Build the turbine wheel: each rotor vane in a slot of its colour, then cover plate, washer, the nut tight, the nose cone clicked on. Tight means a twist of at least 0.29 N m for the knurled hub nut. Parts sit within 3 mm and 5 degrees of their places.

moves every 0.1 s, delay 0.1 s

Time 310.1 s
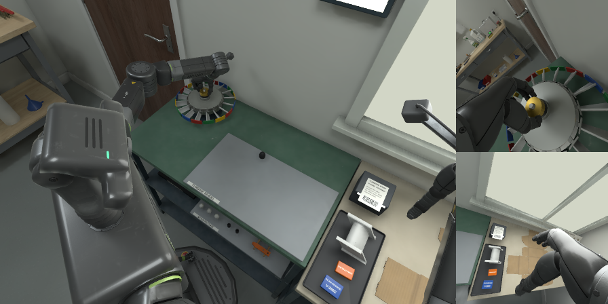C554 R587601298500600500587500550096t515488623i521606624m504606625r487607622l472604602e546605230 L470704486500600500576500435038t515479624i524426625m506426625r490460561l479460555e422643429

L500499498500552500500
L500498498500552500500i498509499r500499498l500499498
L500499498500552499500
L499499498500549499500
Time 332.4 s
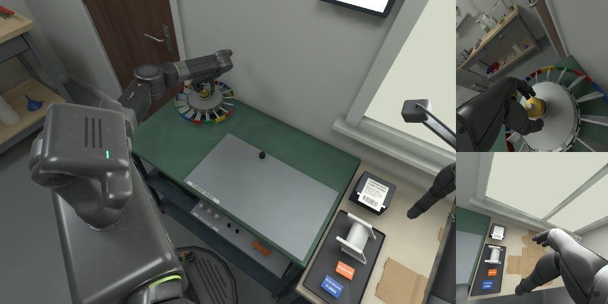C554 R587602298500600500587500550096t515488623i521606624m504606625r487607622l472604602e546605230 L470705486500600500594500466050t515486624i523421626m506421625r490459566l479460559e431645428

L499499498500490500500t500495500i500505500m500505500
Lt500496500i500500499m500499500
L500498499500500500500t501500500i500501500m500501500
Lt501494499i500504499m500504499r500500499
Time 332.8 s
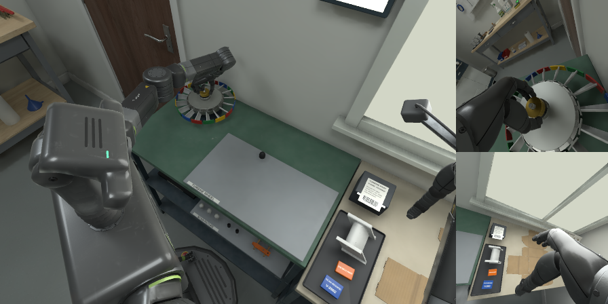C554 R587601298500600500587500550096t515488623i521606624m504606625r487607622l472604602e546605230 L470705486500600500598500479042t515481625i524424625m506424626r490459566l479460559e439646426

L500498499500505500500t501487498i499508499m500508498r500500497l500500498
L500499499500512500500t501482496i499510498m500510497
L499499499500526500500t501484496i499510498r500500497l501500497
L499498499500539500500t500483496i499512498m500510497r500500497e453492508
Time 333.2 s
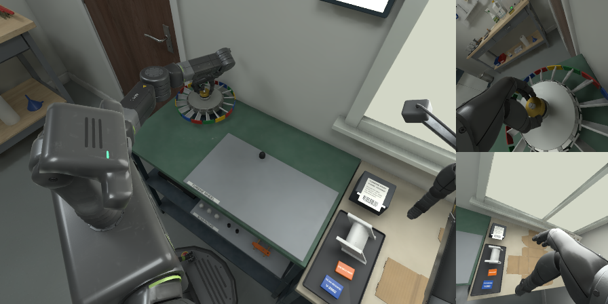C554 R587602298500600500587500550096t515488623i521606624m504606625r487607622l472604602e546605230 L470705486500600500595500468038t516479624i523425625m506426625r490459563l479460557e436646427

L500498499500547500500l501499498
L500499499500550499500t498483496r500500497l500500498
L500499499500550499500l500500498
L500498499500550500500
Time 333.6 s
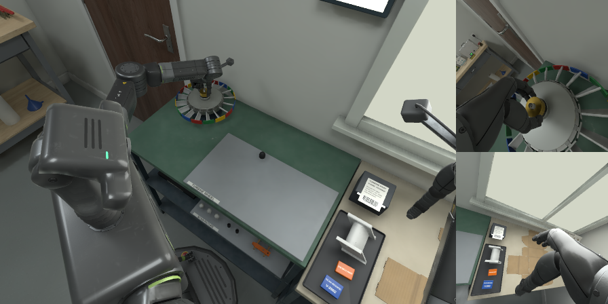C554 R587601298500600500587500550096t515488623i521606624m504606625r487607622l472604602e546605230 L470705486500600500553500415038t517479624i523426625m506426625r490459560l479460554e416643429

L500499499500550500500t497483496i499510498m501509498r500499497l500499498
L500499498500550499500
L500499498500549499500
L500499498500547499500t497484497m500508498r500499499l500499499
